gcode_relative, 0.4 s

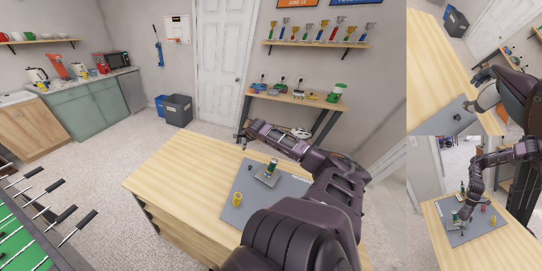R 368 -569 190, -2 -2 -100, 70 -71 0, 40, tips 12 13 104, 20 65 105, 5 66 105, -8 34 56, -18 32 50. Base. Head -42 38. Camera 114 -61 672, 58 -52 -62, -67 -74 0

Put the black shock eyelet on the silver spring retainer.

G91 G1 X-30.2 Y-20.2 Z-57.1 A0.6 B-0.9 C-12.7 S28.2
M100 (thumb) -0.1 5.1 0.1
M100 (index) -0.1 -3.5 0.0
M100 (middle) 0.0 -4.3 0.0
M100 (ring) -1.0 0.0 -0.3
M100 (little) -0.3 0.5 -0.1
